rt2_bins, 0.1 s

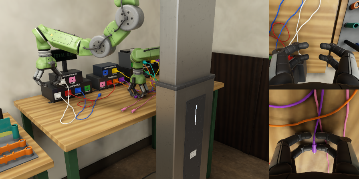R 275 -60 -4, 0 0 -100, -98 -22 0, 9, tips 19 -13 129, 18 11 128, -18 12 128, -18 -13 128. L 404 415 145, 0 0 -100, 0 100 0, 27, tips 18 21 131, 18 -21 131, -18 -21 131, -18 21 131. Base. Camera -724 810 477, 73 -61 -31, -65 -76 -2

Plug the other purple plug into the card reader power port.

0 128 128 127 128 128 128 219 128 128 128 128 128 128 128 129 129 128 127 129 128 128 128 128 128 128 201 128 128 128 128 128 128 128 128 128 128 128 128 128 128 128
